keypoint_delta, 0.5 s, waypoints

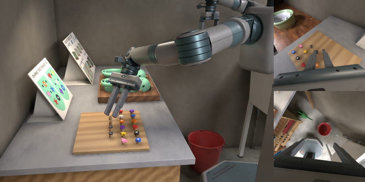R 461 253 1712, 0 100 0, 80 0 60, 128. L -98 427 927, -36 73 -58, -85 0 53, 27. Base. Camera 501, 0 34 94, 100 0 0

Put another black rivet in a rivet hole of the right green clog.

R500500500501501501501499501 L499514473499498495500498496 B500500500
